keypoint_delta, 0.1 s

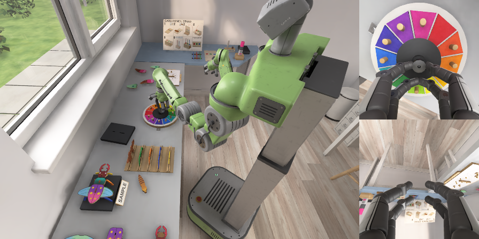R 236 693 1243, -15 76 63, -97 0 -22, 25, tips 18 -21 146, 18 20 146, -18 20 146, -18 -20 147. L -99 789 907, 0 100 0, -52 0 86, 19, tips 18 17 146, 18 -18 146, -18 -5 142, -18 5 142. Base. Camera 840, 1 70 72, 100 -2 0

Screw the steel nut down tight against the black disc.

R500500500504499501495500499t500500500i500501500m500500500r500500500 L502500493519500490483499509t500471485i499540477m500526483r500473482
